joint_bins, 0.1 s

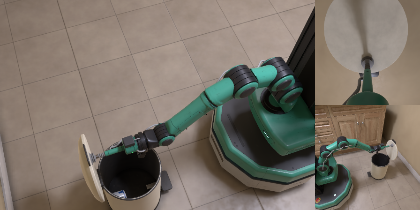R joints -5 31 27 69 8 -37 -6, 835 48 554, 100 0 -1, 0 100 0, 0. Torso joints 92. Camera 779 581 1823, -16 -45 -88, -94 33 0

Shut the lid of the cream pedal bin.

127 125 136 134 126 106 129 0 128
